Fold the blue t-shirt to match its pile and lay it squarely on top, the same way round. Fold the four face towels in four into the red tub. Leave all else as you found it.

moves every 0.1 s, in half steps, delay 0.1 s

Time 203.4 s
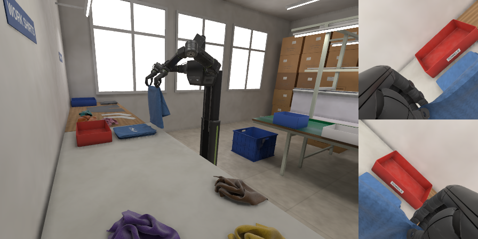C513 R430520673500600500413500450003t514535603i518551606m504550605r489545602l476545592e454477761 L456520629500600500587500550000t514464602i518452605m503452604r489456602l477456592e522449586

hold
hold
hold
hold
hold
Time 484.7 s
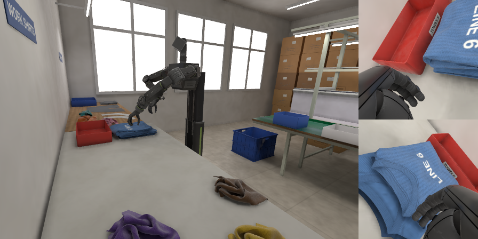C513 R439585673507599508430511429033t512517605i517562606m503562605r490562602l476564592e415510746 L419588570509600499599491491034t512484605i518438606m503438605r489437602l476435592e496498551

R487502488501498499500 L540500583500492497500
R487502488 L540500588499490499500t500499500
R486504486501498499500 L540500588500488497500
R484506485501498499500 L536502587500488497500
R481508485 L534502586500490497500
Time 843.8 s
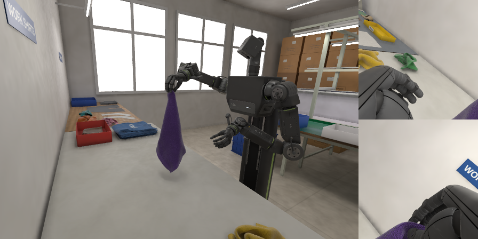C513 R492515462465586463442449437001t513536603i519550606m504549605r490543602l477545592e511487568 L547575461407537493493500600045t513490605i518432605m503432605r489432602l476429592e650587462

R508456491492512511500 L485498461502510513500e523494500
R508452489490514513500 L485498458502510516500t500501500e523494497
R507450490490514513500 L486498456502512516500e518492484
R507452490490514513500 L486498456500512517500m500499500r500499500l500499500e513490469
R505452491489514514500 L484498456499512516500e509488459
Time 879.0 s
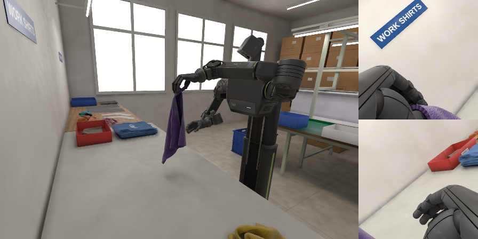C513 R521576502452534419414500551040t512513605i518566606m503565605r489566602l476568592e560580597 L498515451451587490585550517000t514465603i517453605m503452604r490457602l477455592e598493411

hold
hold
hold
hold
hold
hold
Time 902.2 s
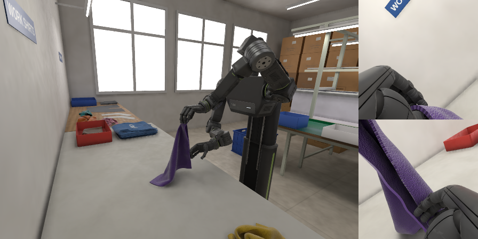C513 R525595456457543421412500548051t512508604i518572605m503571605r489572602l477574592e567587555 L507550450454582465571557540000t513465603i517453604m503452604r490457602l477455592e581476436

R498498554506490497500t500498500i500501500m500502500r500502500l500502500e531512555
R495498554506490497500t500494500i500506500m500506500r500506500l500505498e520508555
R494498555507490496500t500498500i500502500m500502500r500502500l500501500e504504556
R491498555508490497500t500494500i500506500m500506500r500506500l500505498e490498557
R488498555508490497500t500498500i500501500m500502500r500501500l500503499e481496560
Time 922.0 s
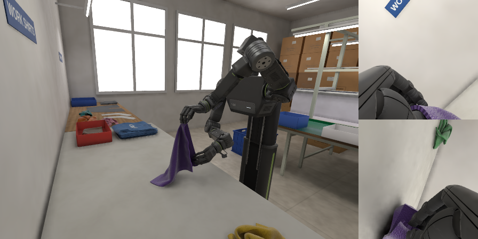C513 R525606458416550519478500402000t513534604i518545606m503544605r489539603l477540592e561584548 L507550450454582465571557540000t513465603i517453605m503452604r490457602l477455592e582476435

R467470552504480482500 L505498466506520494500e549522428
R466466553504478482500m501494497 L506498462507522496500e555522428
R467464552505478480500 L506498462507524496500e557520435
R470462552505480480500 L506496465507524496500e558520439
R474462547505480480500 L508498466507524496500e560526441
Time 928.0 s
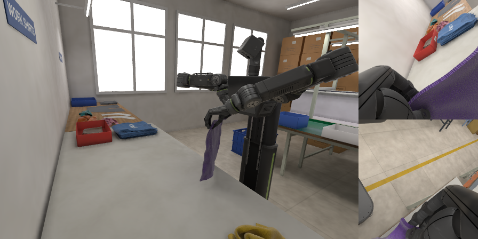C513 R565550486480596519571528435000t515535604i518546606m503543605r489539603l477540592e509504548 L537550432477596515581527449000t515465603i517453605m503452604r490457602l477455592e633485404

hold
hold
hold
hold
hold
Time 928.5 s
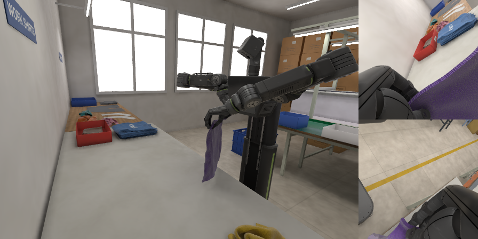C513 R565550486480596519571528435000t515535604i518546606m503543605r489539603l477540592e509504548 L537550432477596515581527449000t514465603i517453605m503452604r490457602l477455592e633485404

hold
hold
hold
hold
hold
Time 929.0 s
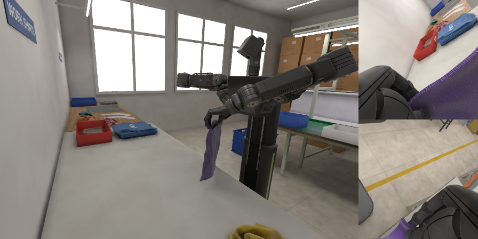C513 R565550486480596519571528435000t515535604i518546606m503543605r489539603l477540592e509504548 L537550432477596515581527449000t515465603i517453605m503452604r490457602l477455592e633485404

hold
hold
hold
hold
hold
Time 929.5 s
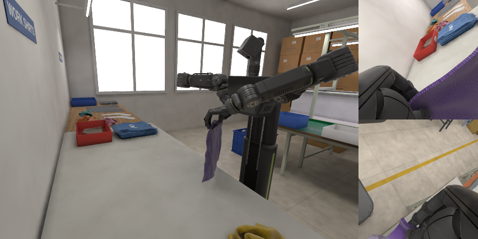C513 R565550486480596519571528435000t515535604i518546606m503543605r489539603l477540592e509504548 L537550432477596515581527449000t515465603i517453605m503452604r490457602l477455592e633485404

hold
hold
hold
hold
hold
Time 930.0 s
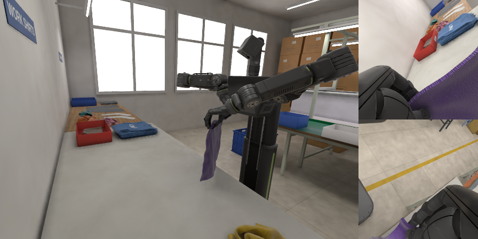C513 R565550486480596519571528435000t515535604i518546606m503543605r489539603l477540592e509504548 L537550432477596515581527449000t515465603i517453605m503452604r490457602l477455592e633485404

hold
hold
hold
hold
hold
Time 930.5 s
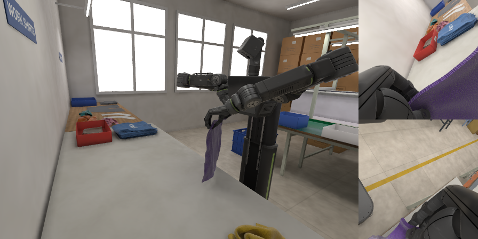C513 R565550486480596519571528435000t515535604i518546606m503543605r489539603l477540592e509504548 L537550432477596515581527449000t515465603i517453605m503452604r490457602l477455592e633485404

hold
hold
R501488501
R501478501e502474504 L502500504
R501470501e504464504
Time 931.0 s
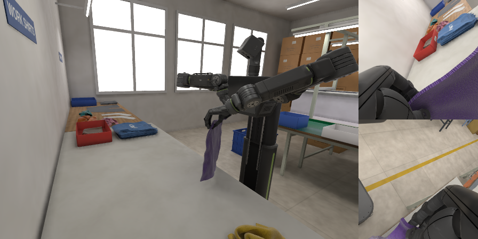C513 R565548486480596519571527435000t515535604i518546606m503543605r489539603l477540592e509503548 L537550432477596515581527449000t515465603i517453605m503452604r490457602l477455592e633485404

R500470503e506460506 L503502506e503514494
R500476503 Le503514494
R500486503
hold
hold
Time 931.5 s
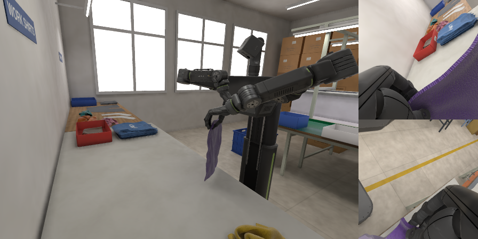C513 R565544486480596519571528435000t515535604i518546606m503543605r489539603l477540592e510498549 L537550432477596515581527449000t514465603i517453605m503452604r490457602l477455592e633486403

hold
hold
hold
R502500504
hold
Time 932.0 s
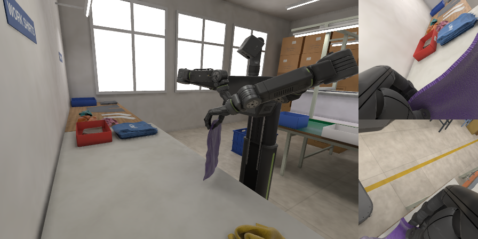C513 R565544486480596519571528435000t515535604i518546606m503543605r489539603l477540592e510497549 L537550432477596515581527449000t514465603i517453605m503452604r490457602l477455592e633486403

L501498501
hold
hold
hold
hold
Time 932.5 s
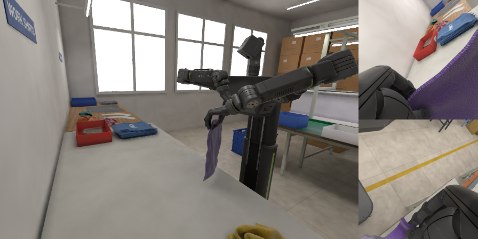C513 R565545486480596519571528435000t515535604i518546606m503543605r489539603l477540592e510498549 L537550432477596515581527449000t514465603i517453605m503452604r490457602l477455592e633487403

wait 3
B505499500
B514497500
B525494500
B534491500
B543489500
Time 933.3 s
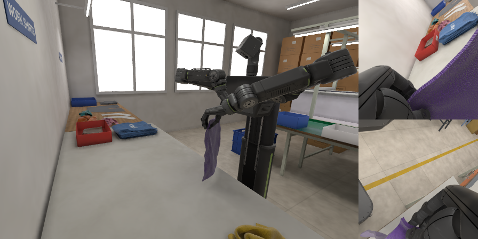C513 R555544483479596519571528435000t515535604i518546606m503543605r489539603l477540592e501498547 L527550429477596515581528449000t514465603i517453605m503452604r490457602l477455592e624487401

B549488500
B552488500
L503498503 B554487500
B554487500
B552487499
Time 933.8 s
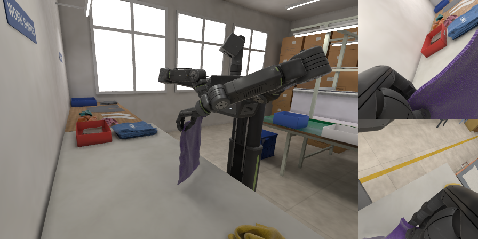C513 R530545476480596519571528435000t515535604i518546606m503543605r489539603l477540592e474498539 L502550422477596515581527449000t514465603i517453605m503452604r490457602l477455592e598486393

B547489499
B540490500
B532492500
B523494500
B513497500
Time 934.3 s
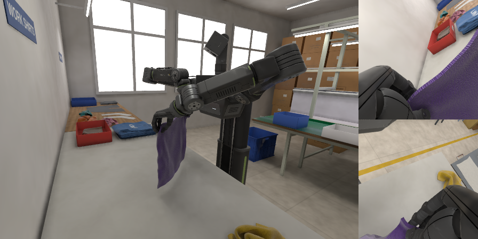C513 R510545470480596519571527435000t515535604i518546606m503543605r489539603l477540592e455497533 L482550416477596515581527449000t515465603i517453605m503452604r490457602l477455592e579486387

hold
hold
hold
hold
hold
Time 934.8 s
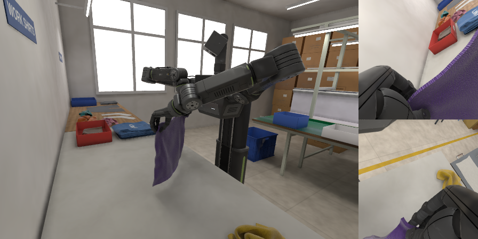C513 R510544470480596519571528435000t515535604i518546606m503543605r489539603l477540592e454498533 L482550416477596515581527449000t515465603i517453605m503452604r490457602l477455592e577486387

hold
hold
R504498504
hold
hold
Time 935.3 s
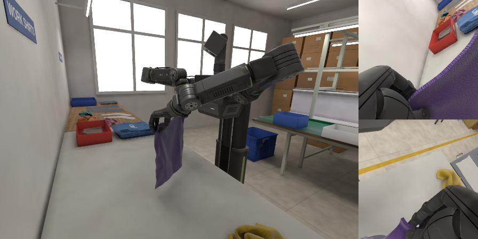C513 R510544470480596519571528435000t515535604i518546606m503543605r489539603l477540592e454498533 L481550416477596515581527449000t515465603i517453605m503452604r490457602l477455592e577486387

hold
hold
hold
hold
hold
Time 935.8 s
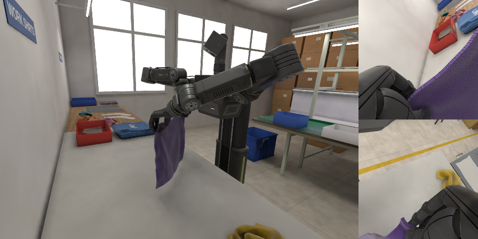C513 R509544470480596519571528435000t515535604i518546606m503543605r489539603l477540592e454498533 L481550416477596515581527449000t515465603i517453605m503452604r490457602l477455592e577486387

hold
hold
hold
hold
hold
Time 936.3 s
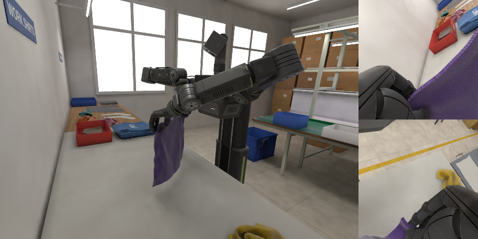C513 R509544470480596519571528435000t515535604i518546606m503543605r489539603l477540592e454498533 L481550416477596515581527449000t515465603i517453605m503452604r490457602l477455592e577486387

hold
hold
hold
hold
hold
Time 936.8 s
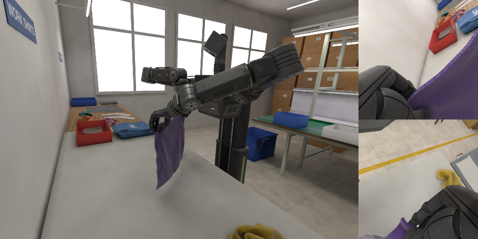C513 R509544470480596519571528435000t515535604i518546606m503543605r489539603l477540592e454498533 L481550416477596515581527449000t515465603i517453605m503452604r490457602l477455592e577486387

hold
hold
hold
hold
hold
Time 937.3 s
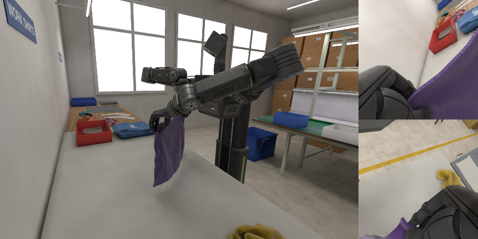C513 R509544470480596519571528435000t515535604i518546606m503543605r489539603l477540592e454498533 L481550416477596515581527449000t515465603i517453605m503452604r490457602l477455592e577486387

hold
hold
hold
hold
hold
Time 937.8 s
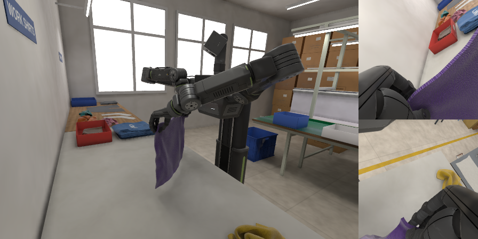C513 R509544470480596519571528435000t515535604i518546606m503543605r489539603l477540592e454498533 L481550416477596515581527449000t514465603i517453605m503452604r490457602l477455592e577486387

hold
hold
hold
hold
hold
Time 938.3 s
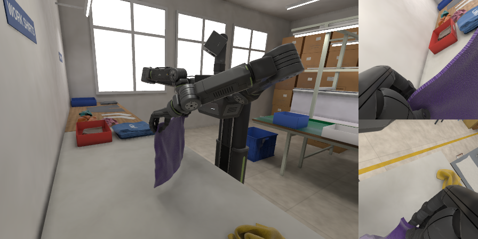C513 R509544470480596519571528435000t515535604i518546606m503543605r489539603l477540592e454498533 L481550416477596515581527449000t515465603i517453605m503452604r490457602l477455592e577486387

hold
hold
hold
hold
hold
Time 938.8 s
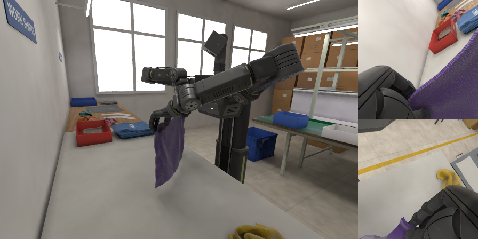C513 R509544470480596519571528435000t515535604i518546606m503543605r489539603l477540592e454498533 L481550416477596515581527449000t515465603i517453605m503452604r490457602l477455592e577486387

R468504522499500499500e494490544 L472502518499500499500e462502502
R427512541497500497500e485502588 L434512537497500497500e418504507
R367536572493500493500e479538652 L376538566494500492500e345504526
R325566596490500487500e487574687 L329568594493500487500
R311610604487500485500 L310610606490502485500
